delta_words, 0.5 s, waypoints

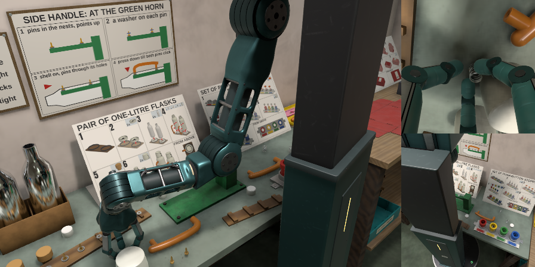R -239 624 600, 0 100 0, 54 0 -84, 17, tips 0 -16 152, 15 9 152, -16 9 152. Base. Camera 1391, -2 44 90, 100 5 0

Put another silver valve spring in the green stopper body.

R up 47 close 2t500499499i498499499m502499499 B500500500
